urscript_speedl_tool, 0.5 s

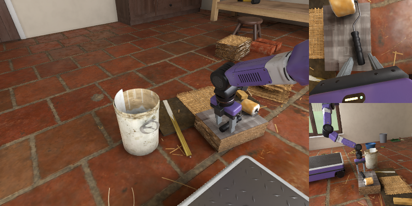R 280 560 613, 21 97 14, 57 0 -82, 55. Camera 671, -2 58 82, 100 4 0

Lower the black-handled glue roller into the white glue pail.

speedl(in_tool([0.000, 0.000, 0.019, 0.00, 0.00, 0.00]), a=5)
rq_move(127)
